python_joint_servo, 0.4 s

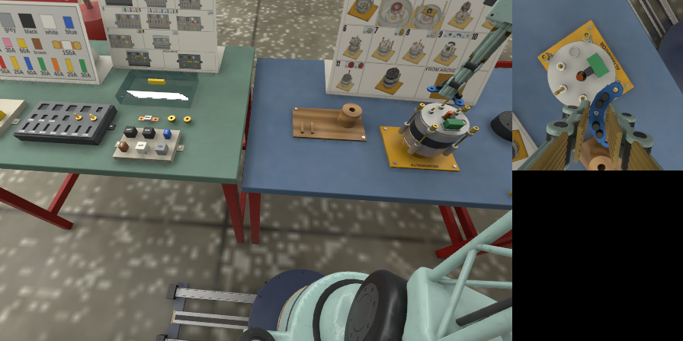R joints 25 16 115 0 50 -74, 577 -258 1058, 0 1 -100, -74 67 1, 23. Torso joints 28. Base. Camera 49 214 1443, 53 3 -85, 7 -100 0
arm.servo_j([0.445, 0.276, 2.006, 0.008, 0.864, -1.288])
arm.gripper.move(0.023)
torso.move(0.028)
base.move(0.000, 0.000, 0.000)

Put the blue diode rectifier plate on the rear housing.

arm.servo_j([0.476, 0.323, 1.904, -0.006, 0.913, -1.859])
arm.gripper.move(0.014)
